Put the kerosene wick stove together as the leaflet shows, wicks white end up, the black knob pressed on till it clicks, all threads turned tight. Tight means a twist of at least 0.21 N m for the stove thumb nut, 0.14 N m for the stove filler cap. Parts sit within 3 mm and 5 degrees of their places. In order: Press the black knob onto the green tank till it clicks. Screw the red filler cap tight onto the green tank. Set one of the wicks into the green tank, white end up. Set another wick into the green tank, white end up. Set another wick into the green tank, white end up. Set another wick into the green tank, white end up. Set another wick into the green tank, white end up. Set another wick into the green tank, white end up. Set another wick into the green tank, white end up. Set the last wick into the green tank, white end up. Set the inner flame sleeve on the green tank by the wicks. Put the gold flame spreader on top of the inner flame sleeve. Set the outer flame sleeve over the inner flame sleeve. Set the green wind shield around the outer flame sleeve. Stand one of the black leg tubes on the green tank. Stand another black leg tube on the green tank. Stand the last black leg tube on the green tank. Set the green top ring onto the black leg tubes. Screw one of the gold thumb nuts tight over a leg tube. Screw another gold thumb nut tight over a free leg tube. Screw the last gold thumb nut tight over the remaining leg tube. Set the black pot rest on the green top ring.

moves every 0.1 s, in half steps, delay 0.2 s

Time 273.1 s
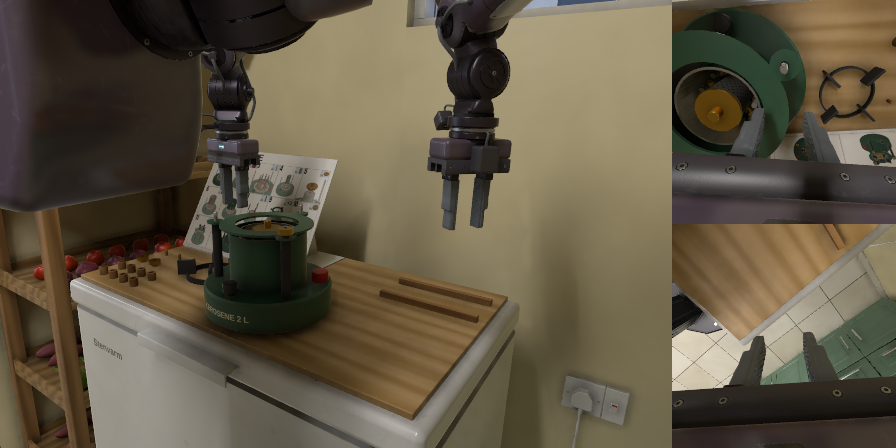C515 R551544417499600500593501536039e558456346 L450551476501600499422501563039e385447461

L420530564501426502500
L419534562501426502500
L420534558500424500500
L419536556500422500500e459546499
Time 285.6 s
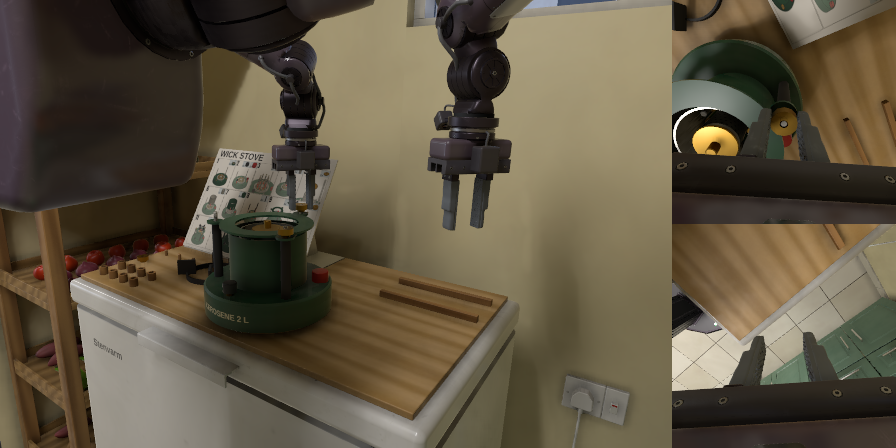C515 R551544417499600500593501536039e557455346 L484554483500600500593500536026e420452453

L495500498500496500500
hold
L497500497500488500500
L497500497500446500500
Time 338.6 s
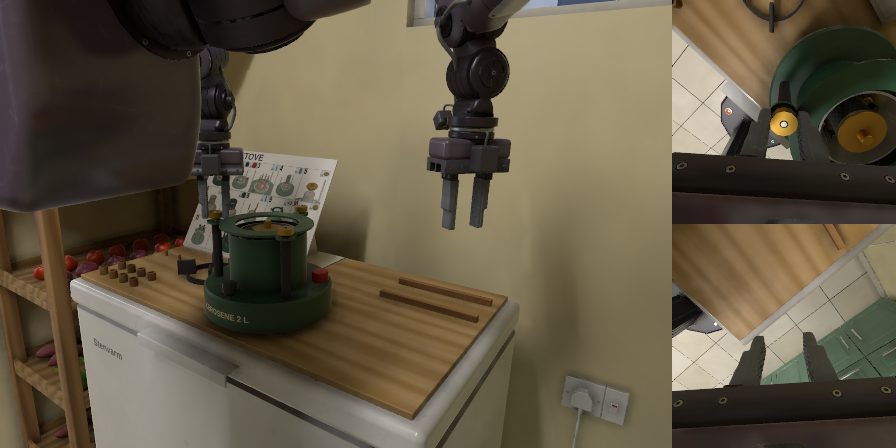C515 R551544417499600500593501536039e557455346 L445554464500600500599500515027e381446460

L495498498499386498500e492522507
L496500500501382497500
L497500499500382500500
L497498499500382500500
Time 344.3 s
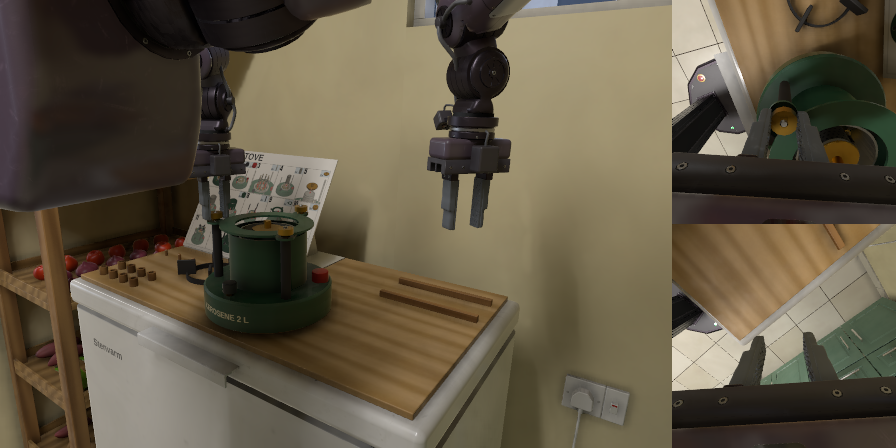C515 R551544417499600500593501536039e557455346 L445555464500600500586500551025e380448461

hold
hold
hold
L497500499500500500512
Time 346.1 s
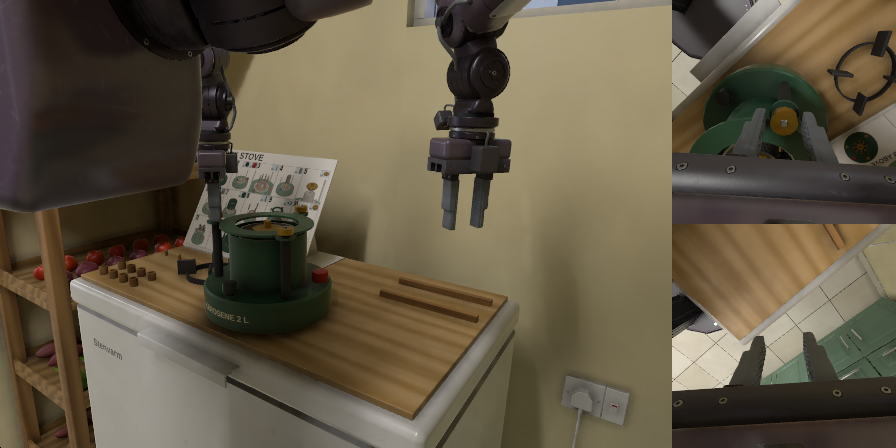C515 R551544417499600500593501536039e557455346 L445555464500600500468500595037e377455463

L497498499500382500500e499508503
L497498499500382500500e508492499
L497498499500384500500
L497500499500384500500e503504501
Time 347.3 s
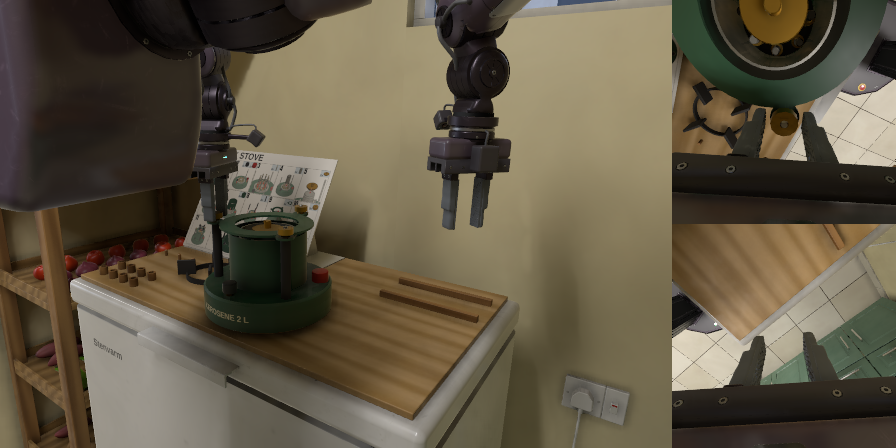C515 R551544417499600500593501536039e557455346 L445555464500600500487500401037e375460464

L497498497500390500500e501516504
L497500499500432500500
hold
hold
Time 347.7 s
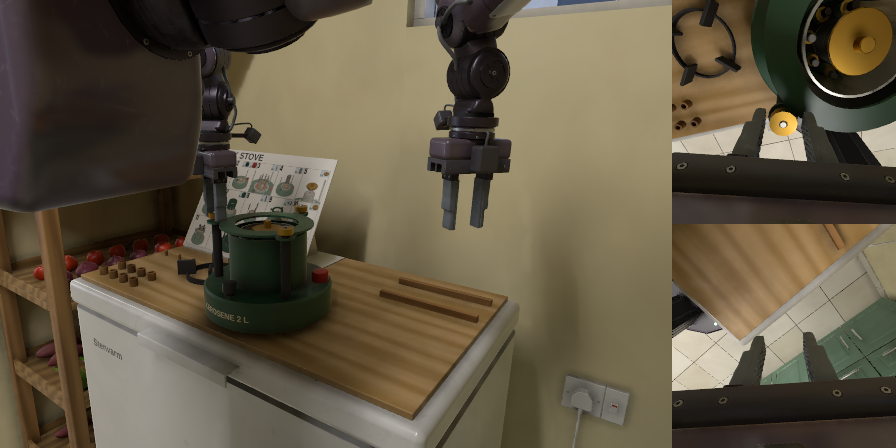C515 R551544417499600500593501536039e557455346 L445555464500600500568500426037e375461464

hold
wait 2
L496498500
hold
L496500500
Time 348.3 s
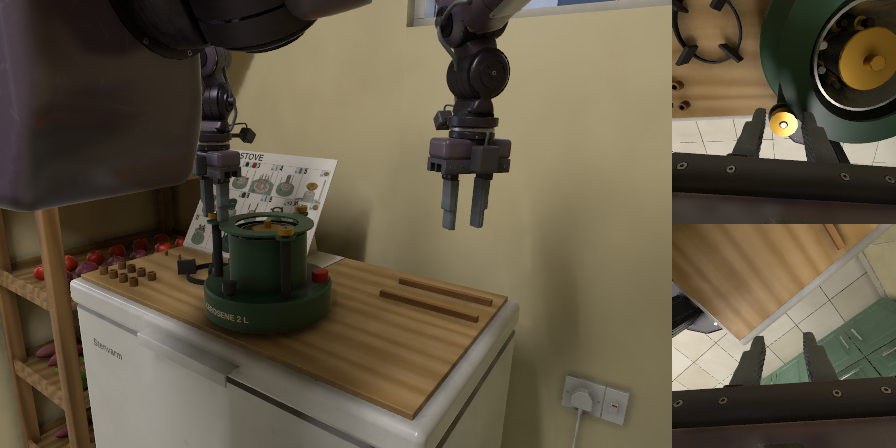C515 R551544417499600500593501536039e557455346 L445555464500600500574500433037e375461464

L497500499
hold
L497498499500498500477
L497498499500500500500
L497500499499510498500
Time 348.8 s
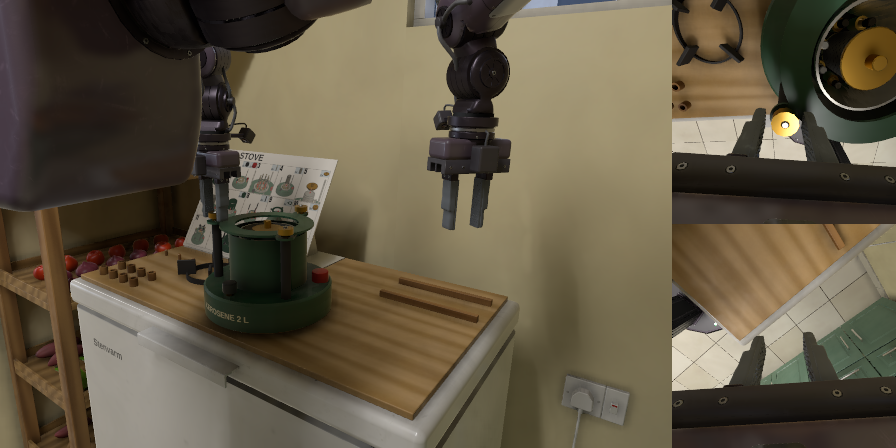C515 R551544417499600500593501536039e557455346 L444555464500600500574500433037e375461464

L497500499499548498500
L497500497500588500500e510488498
L496498500503604501500
L496500500502608499500e511480496
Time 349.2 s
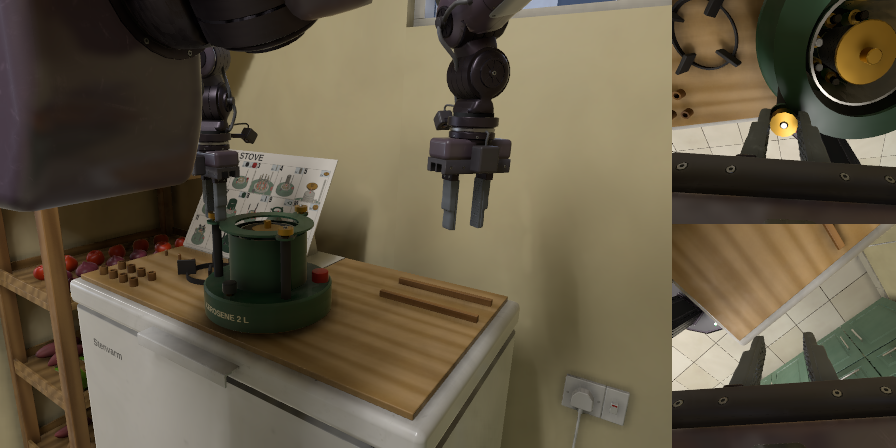C515 R551544417499600500593501536039e557455346 L445555464501600499563499423026e375461464

L496500500500608500500
L496500500500608500500
L496500500502608499500e511480496
L496500500502608499500
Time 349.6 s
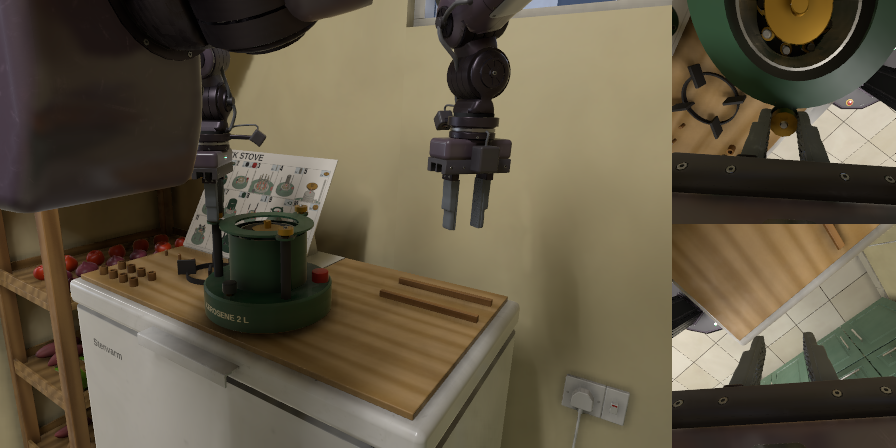C515 R551544417499600500593501536039e557455346 L445555464500600500487500401026e376457463

L496500500501610502500
L496500500501610502500e515480494
L496500500500608500500
L496500500500608500500
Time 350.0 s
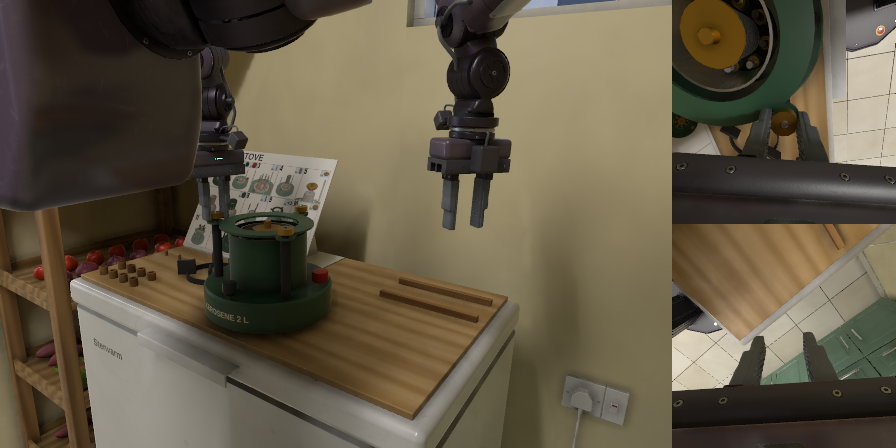C515 R551544417499600500593501536039e557455346 L445555464500600500418500442025e378452462

L496500500500608500500e504496500
L496500500502608499500
L496500500502608499500e501508504
L496500500500608500500
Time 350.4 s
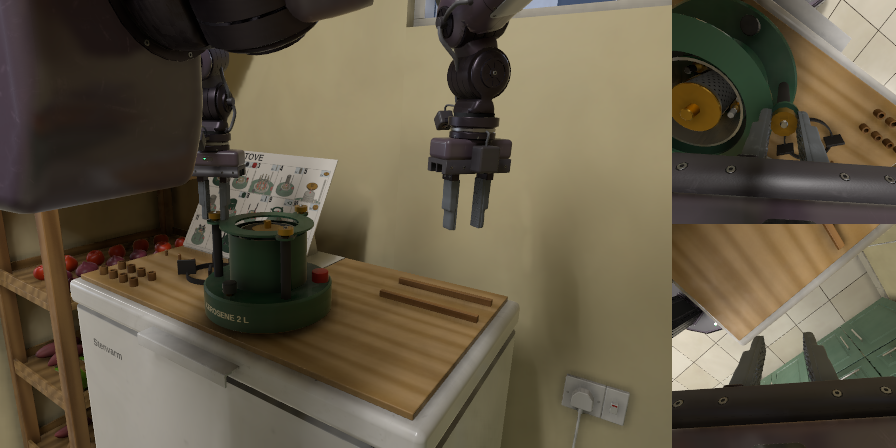C515 R551544417499600500593501536039e557455346 L445555464500600500402500521025e379449461

L496500500500610500500e504502500
L496500500500610500500e504504500
L496500500500608500500
L496500500500608500500e503504503
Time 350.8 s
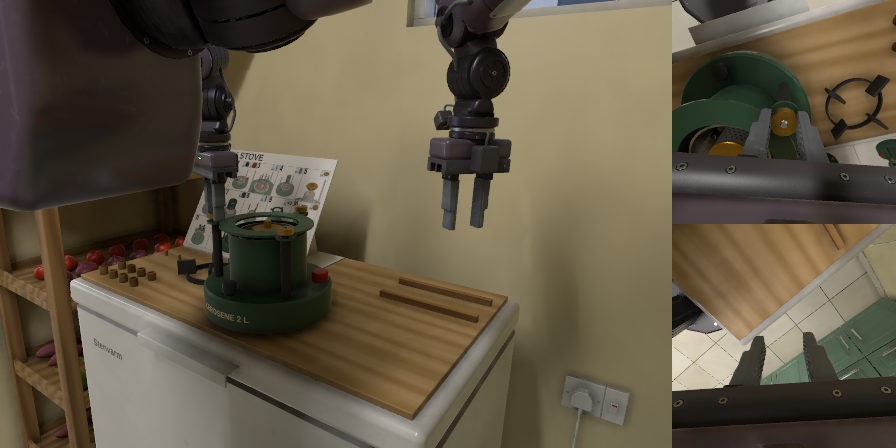C515 R551544417499600500593501536039e557455346 L445555464500600500441500581025e379449461

L496500500500608500500
L496500500500608500500e503506503
L496500500502610499500
L496500500502610499500
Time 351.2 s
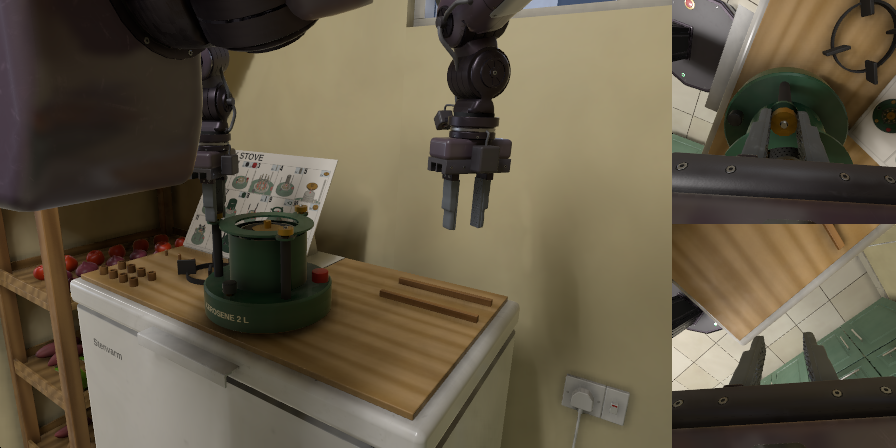C515 R551544417499600500593501536039e557455346 L445555464500600500529500596025e379449461

L496500500500608500500
L496500500500600500500
L496500500502562499500
L496500500502522499500
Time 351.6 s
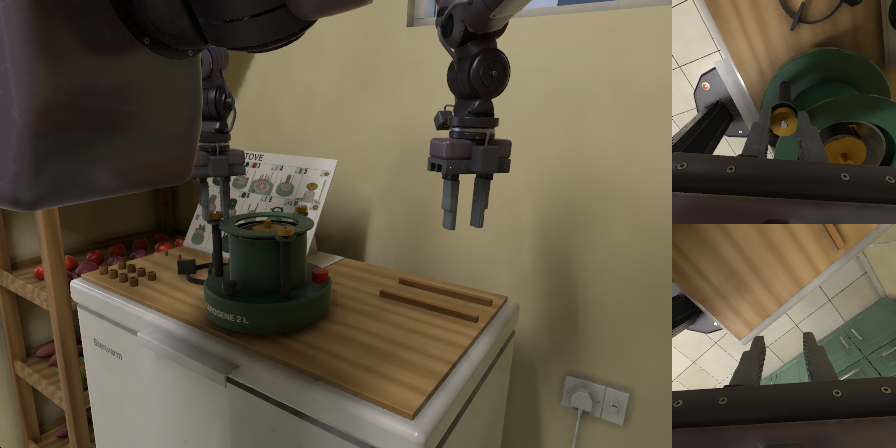C515 R551544417499600500593501536039e557455346 L445555464500600500591500543025e380447461

hold
hold
L496500500500498500512
L496500500500496500500
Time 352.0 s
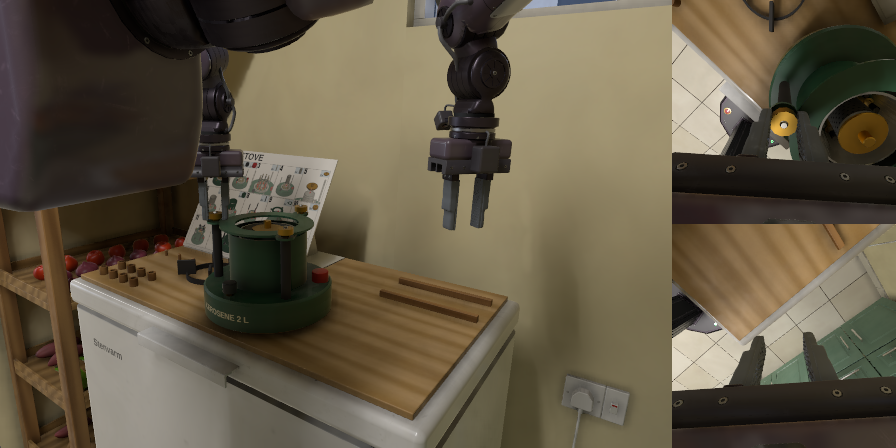C515 R551544417499600500593501536039e557455346 L445555464500600500599500516025e381446460

hold
L497500499500488500500
L499498498500448500500
L499498498500406500500
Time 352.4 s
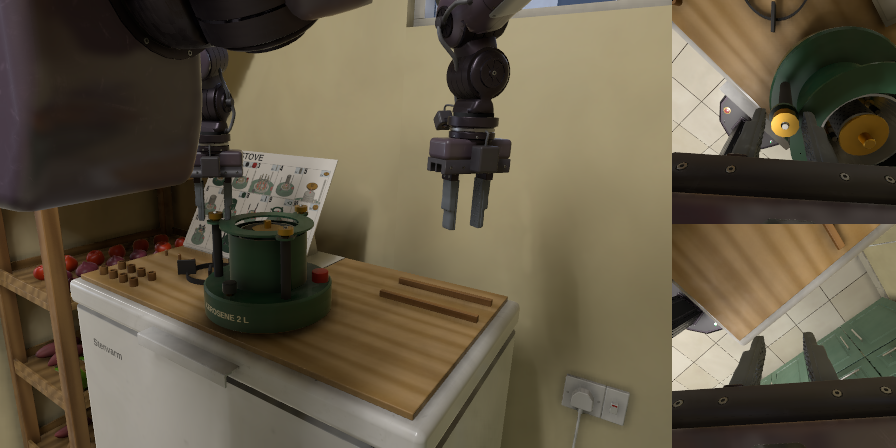C515 R551544417499600500593501536039e557455346 L444555464500600500598500518037e381446460

L497498499500386500500
L497498499502382499500
L497500499502382499500e494520507
L497500499499382498500
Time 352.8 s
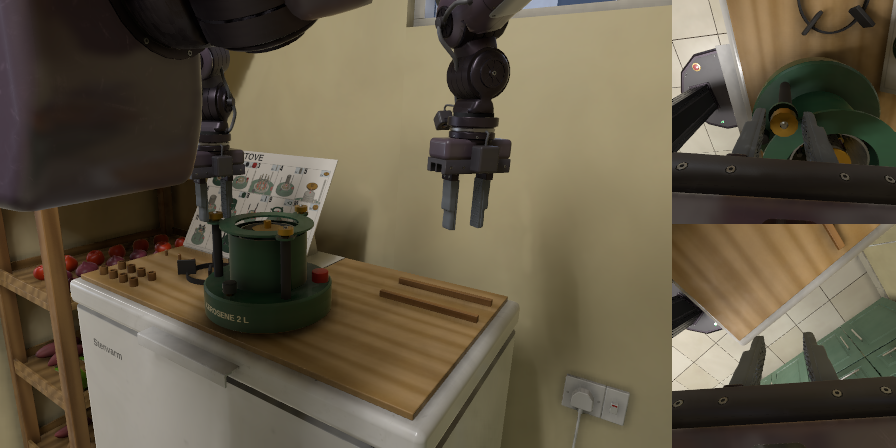C515 R551544417499600500593501536039e557455346 L445555464500600500563500578037e379450462

L497498499499384498500
L496498500500384500500
L497500499500382500500e500518504
L499500498500382500500
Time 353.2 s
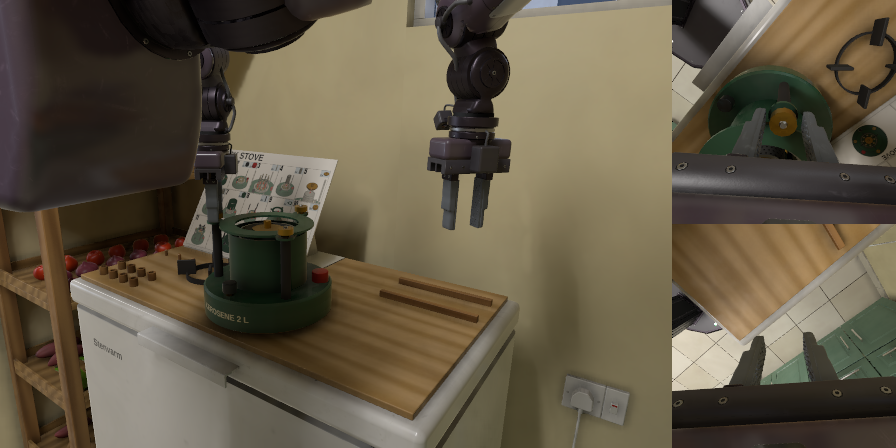C515 R551544417499600500593501536039e557455346 L444555464500600500479500598037e376455463

L499498498500382500500
L497500499500382500500e501512504
L496500500500384500500e506496500
L497498497500384500500
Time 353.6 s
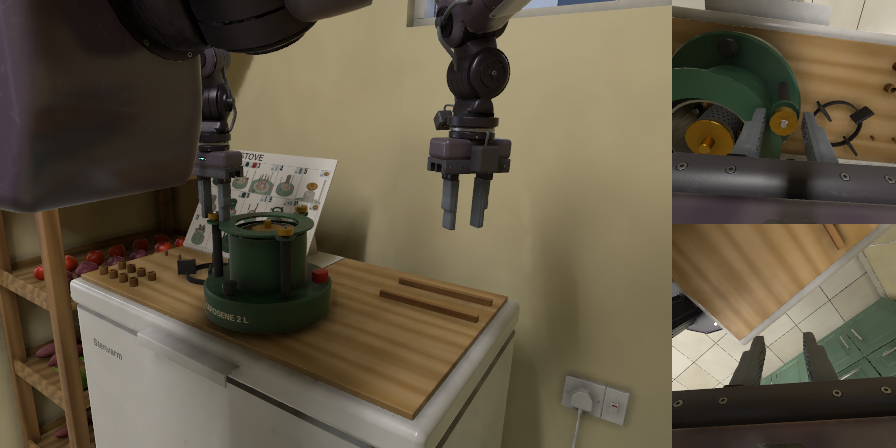C515 R551544417499600500593501536039e557455346 L445555464500600500410500544037e375460464

L497498497500382500500e504502500
L497500499500382500500e506494500
L499500498500382500500
L497498499500382500500e503502501
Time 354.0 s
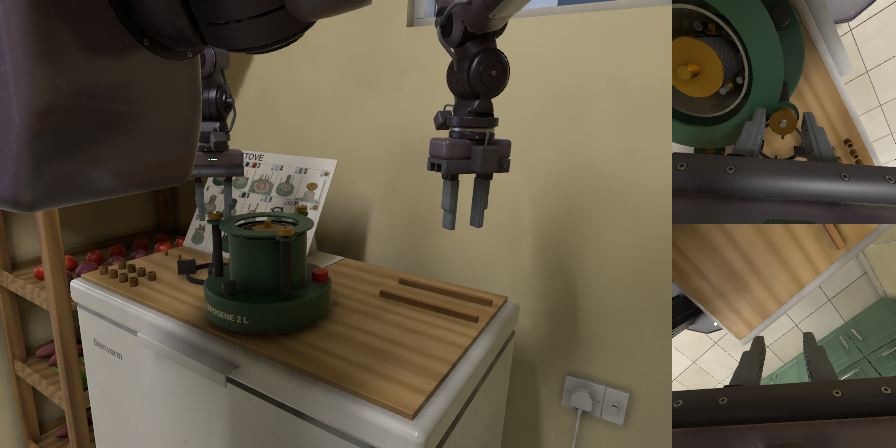C515 R551544417499600500593501536039e557455346 L444555464500600500405500468037e375460464

L497498499500382500500e506494500
L497498499500382500500
L497500499500384500500e504500500
L497500499500384500500e506494500
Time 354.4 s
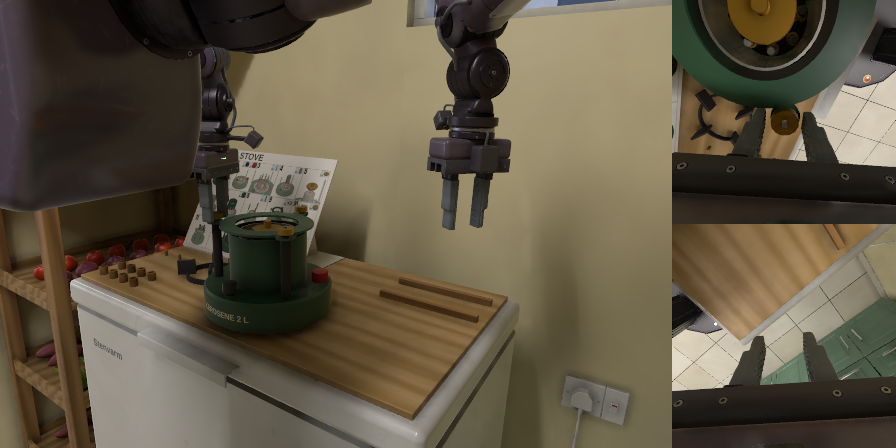C515 R551544417499600500593501536039e557455346 L445555464500600500477500403037e375459464

L499498498500382500500
L497498499500390500500
L497500497500432500500e499510503
hold
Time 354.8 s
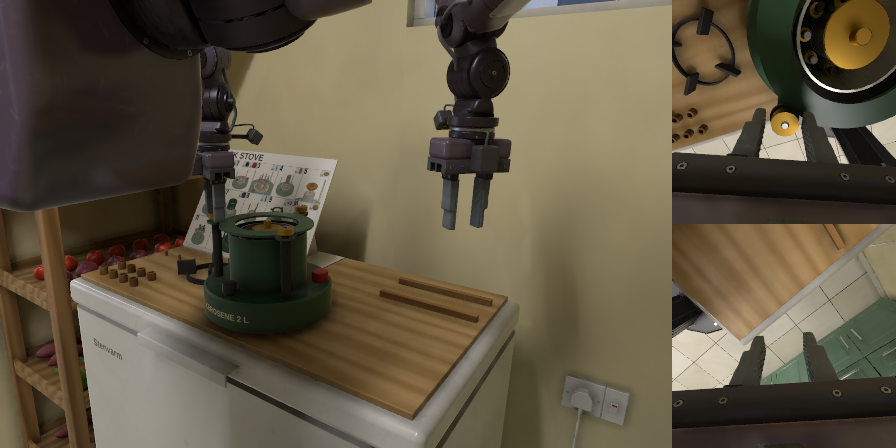C515 R551544417499600500593501536039e557455346 L445555464500600500552500415037e375460464

hold
hold
L497498499500500500477
L497498499500508500500
L497498499501548497500
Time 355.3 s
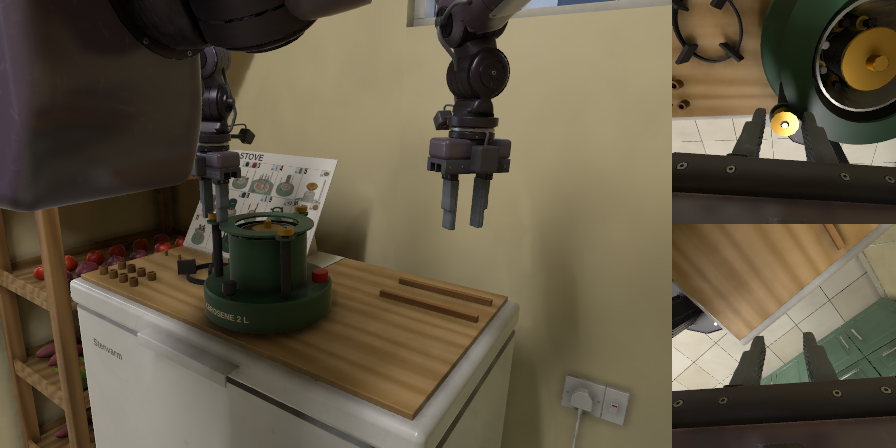C515 R551544417499600500593501536039e557455346 L444555464500600500575500434037e375461464

L497500499499588498500e506486498
L496500500500606500500
L496500500500608500500
L496500500500608500500e511482496
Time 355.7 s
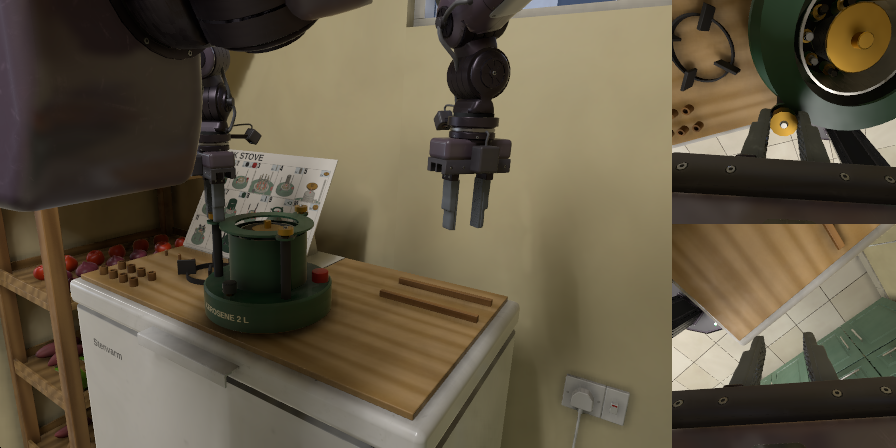C515 R551544417499600500593501536039e557455346 L445555464500600500548500412026e375460464

L496500500502610499500
L496500500502610499500
L496500500502608499500e513478495
L496500500502608499500
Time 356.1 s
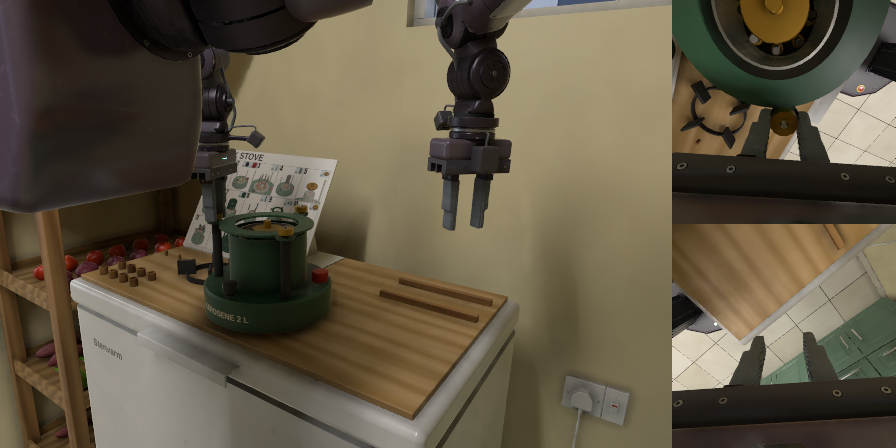C515 R551544417499600500593501536039e557455346 L445555464500600500467500405026e376456463

L496500500502608499500
L496500500502608499500e515480494
L496500500502610499500e512490497
L496500500500610500500
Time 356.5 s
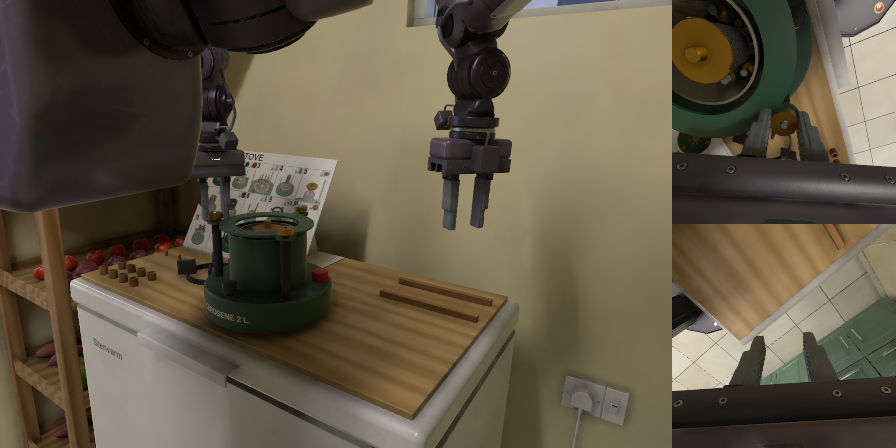C515 R551544417499600500593501536039e557455346 L445555464500600500408500460026e378452462

L496500500500608500500
L496500500500608500500e503506501
L496500500500608500500
L496500500502608499500e505508502
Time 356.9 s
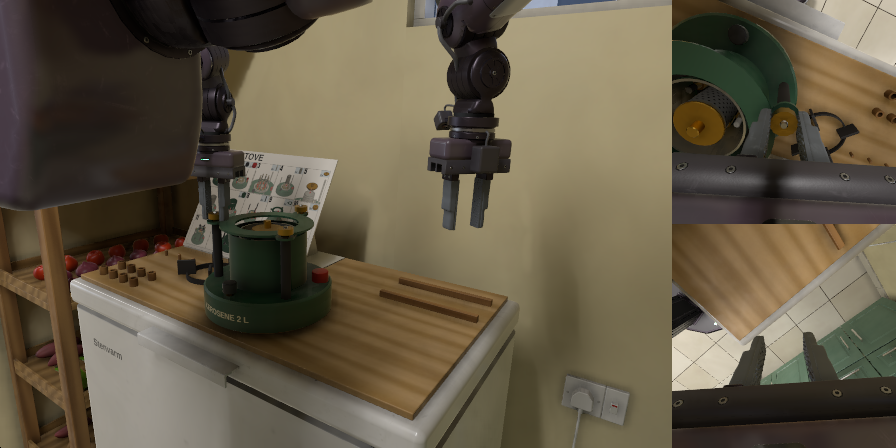C515 R551544417499600500593501536039e557455346 L445555464500600500409500541026e379449461

L496500500500606500500e501508504
L496500500500586500500
L496500500500566500500
L496500500500558500500e503506503
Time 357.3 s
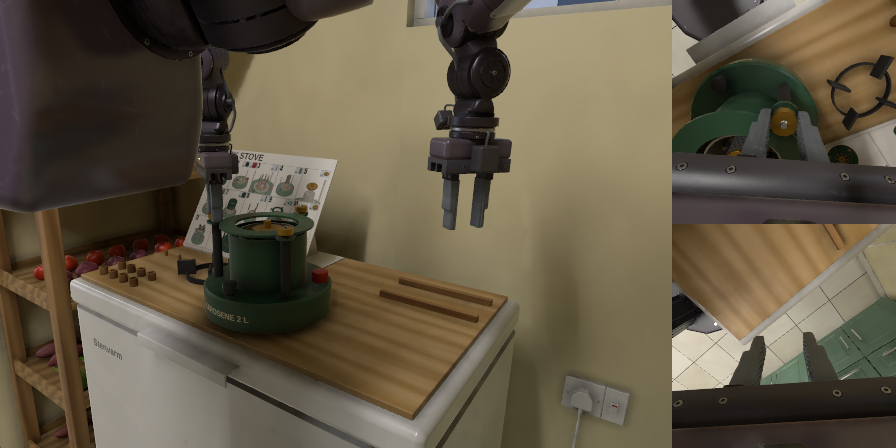C515 R551544417499600500593501536039e557455346 L445555464500600500458500591026e379450462

L496500500500554500500
L498500501500542500500
L498500501502528499500
L498500501502520499500
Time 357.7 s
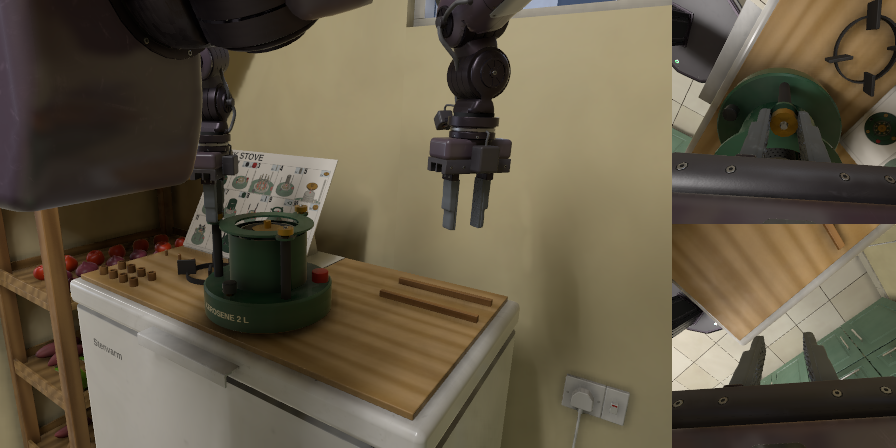C515 R551544417499600500593501536039e557455346 L444555464500600500507500600027e379450462

L497500499500518500500
L497498499500520500500
L497498499500522500500
L497498499500534500500
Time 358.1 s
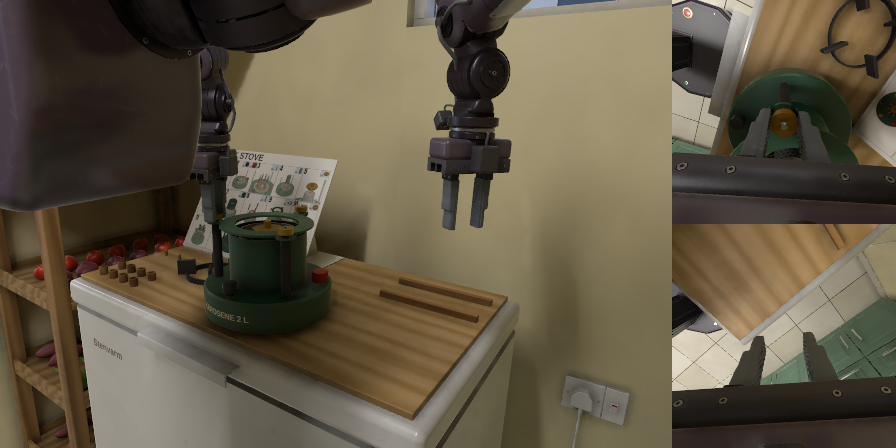C515 R551544417499600500593501536039e557455346 L444555464500600500528500596027e379449461

L497498499500546500500e499508503
L497498499500552500500e496516506
L497500499500556500500
L497500499500558500500
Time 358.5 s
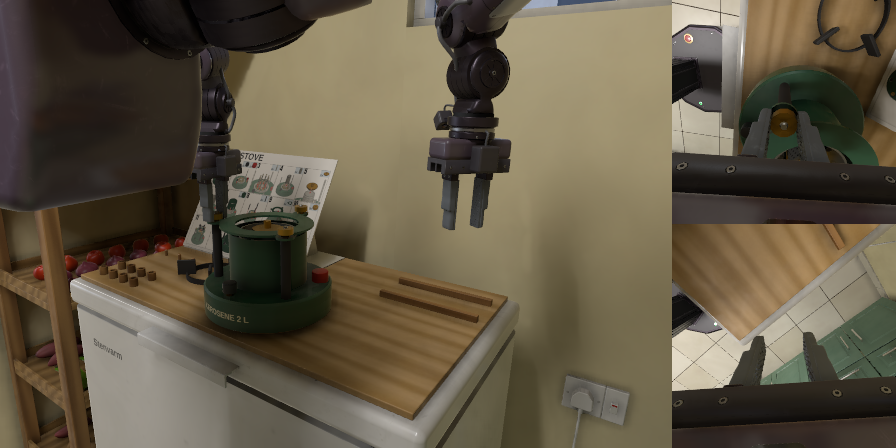C515 R551544417499600500593501536039e557455346 L444555464500600500552500586025e379449461

L497498499500496500500
hold
hold
hold
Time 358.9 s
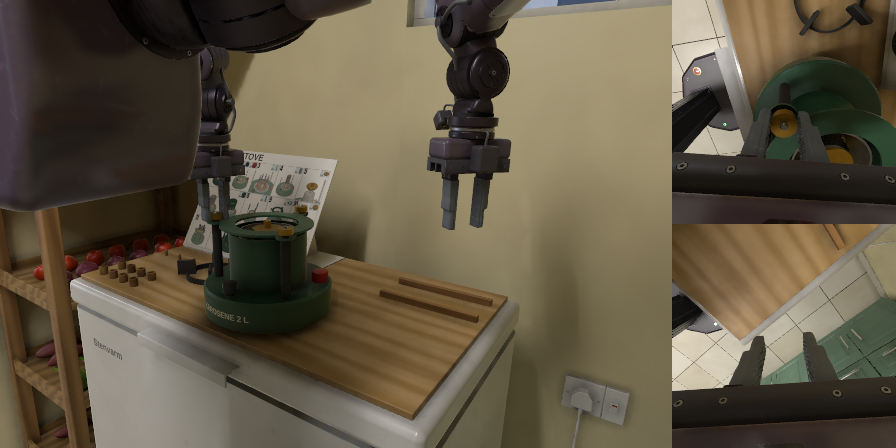C515 R551544417499600500593501536039e557455346 L444555464500600500574500567026e379450462

hold
L497498499500500500512
hold
hold
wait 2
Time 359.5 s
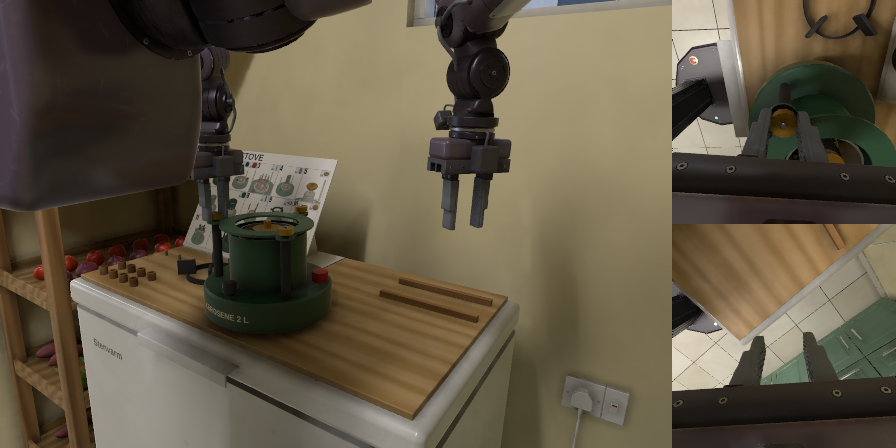C515 R551544417499600500593501536039e557455346 L444555464499600500566500575026e379450462

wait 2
L497494497
L497476497
L497460499500498500500
L497462499500486500500
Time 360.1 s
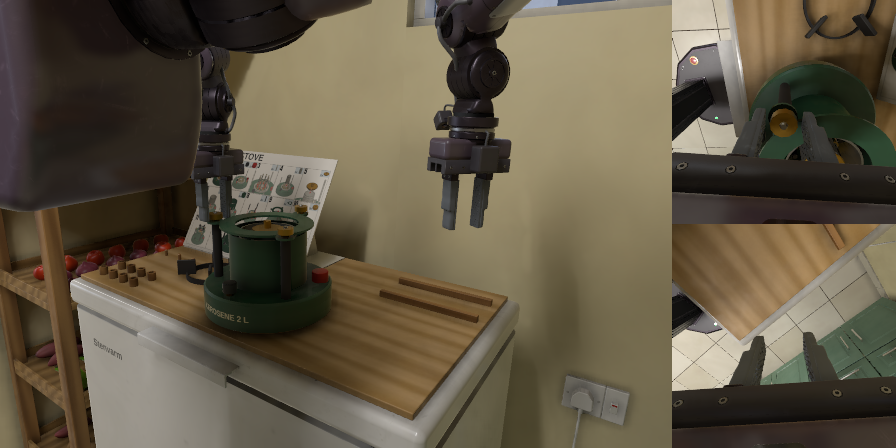C515 R551544417499600500593501536039e557455346 L444555464499600500566501575037e379450462

L496474500500470500500
L493480505500442500500
L491484510499416498500e487506501
L483492517500400500500e484510502
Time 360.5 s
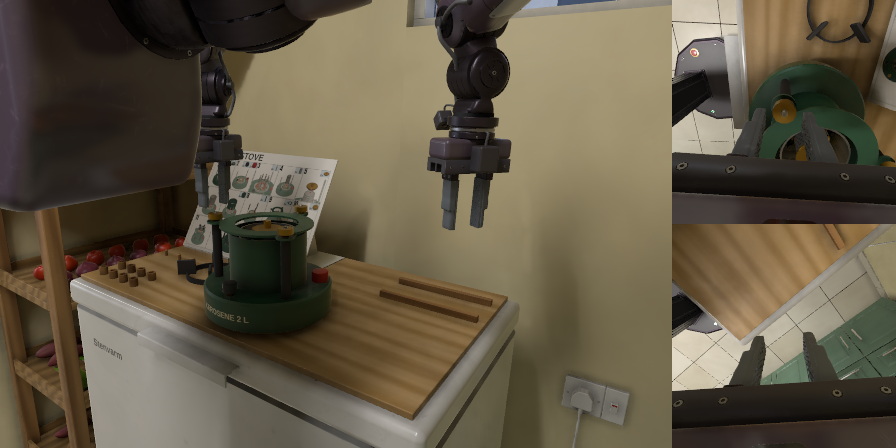C515 R551544417499600500593501536039e557455346 L444548464499600500557501582037e376448460

L478498526500394500500e480518504
L473510530500394500500e476524505
L470518533500394500500e479528506
L468524539500394500500e481530506
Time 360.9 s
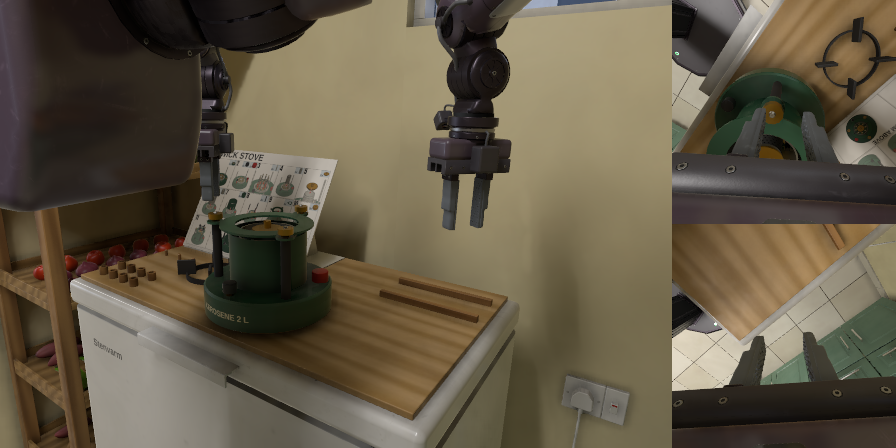C515 R551544417499600500593501536039e557455346 L441546468500600499488501599037e372450461

R497498499 L466532544502394499500e483532505
L464538545500394500500
L463542547500394500500
L463546547500394500500
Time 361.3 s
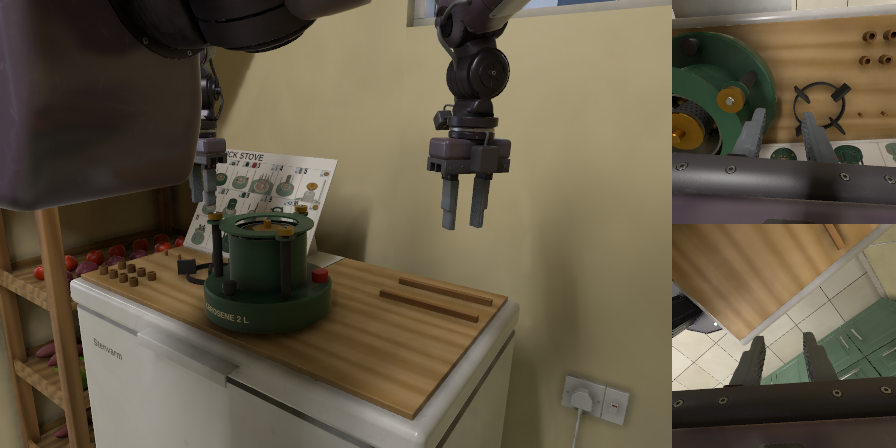C515 R551544417499600500593501536039e557455346 L435551477500600500420501560037e366456462

L464548545500394500500
L465550542501396502500e495534504
L467552541501396502500e500534504
L470552538502394499500e499534503
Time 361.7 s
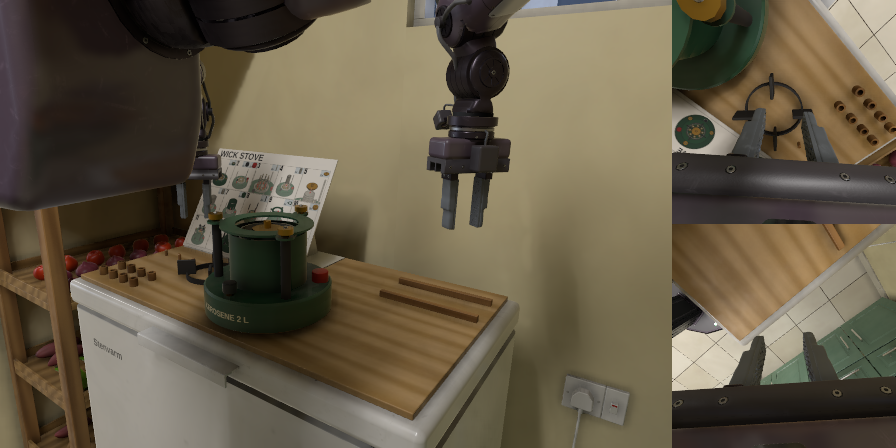C515 R550544417499600500593501536039e557455346 L427562488501600499402501482037e362465462

L474550532502394499500
L478546526500394500500
L484544519500396500500
L489538511500408500500
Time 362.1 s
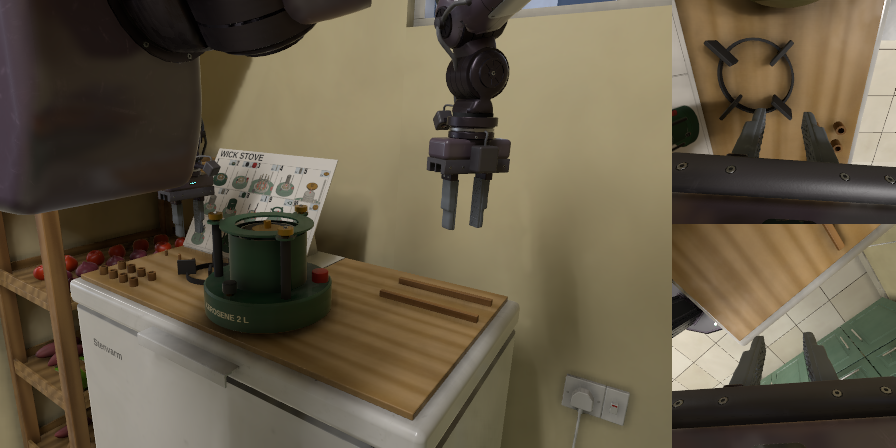C515 R550544417499600500593501536039e557456346 L421574496501600500445500417037e361473463

L493528505500426500500e512522504
L498524501500456500500
L499522498500484500500
L499512496502496499500
